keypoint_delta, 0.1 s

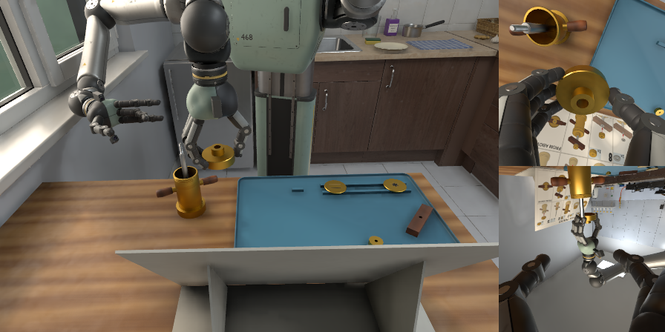R -316 335 714, 77 0 -64, 64 0 77, 80, tips 0 -50 145, 23 102 129, 0 48 147, -23 102 129. L -74 319 536, -1 100 1, 97 0 26, 61, tips 0 41 145, 23 -29 147, 0 -38 146, -23 -30 147. Base. Camera 505, -2 55 84, 100 3 0

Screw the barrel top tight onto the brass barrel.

R500500500502500504496500497t500500500i500500500m500501500r500500500 L465473518471499524528500479t500481497i500510498m500510499r500511498 B500500500
